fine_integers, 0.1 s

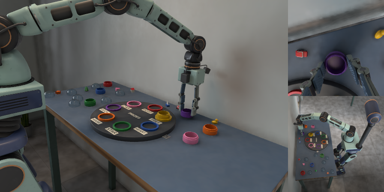R 641 -269 40, 1 1 -100, -2 -100 -1, 52. Base. Camera -142 -792 412, 66 67 -33, 72 -69 4
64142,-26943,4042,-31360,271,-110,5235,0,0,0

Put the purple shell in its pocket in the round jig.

62550,-25091,6048,-31356,266,-90,4283,-26,3,0
